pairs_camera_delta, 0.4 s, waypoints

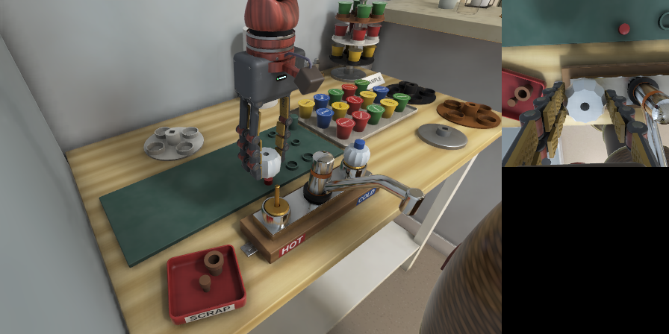R 27 -17 493, 0 78 63, 81 -37 45, 49. Camera 471, -2 -78 -62

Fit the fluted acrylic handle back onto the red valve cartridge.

position x=+21 y=+20 z=-15 rotation rx=-0.4 ry=+0.3 rz=-0.3 grip=-14
